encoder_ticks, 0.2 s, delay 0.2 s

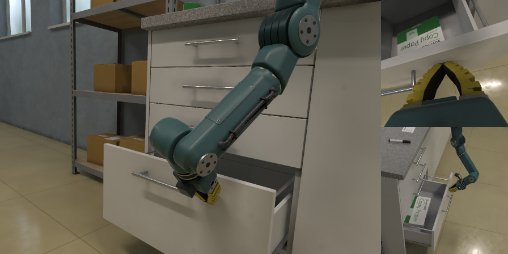R joints -66 -48 49 47 -20 -88 -16, 117 -69 380, 6 -69 -72, -100 -2 -6, 0. Torso joints 58. Camera -198 435 640, 60 -78 -14, -79 -62 6
1300,1499,2605,2578,1822,1051,1867,0,58

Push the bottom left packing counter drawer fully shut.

1738,1500,2566,2566,1578,1206,1632,0,58
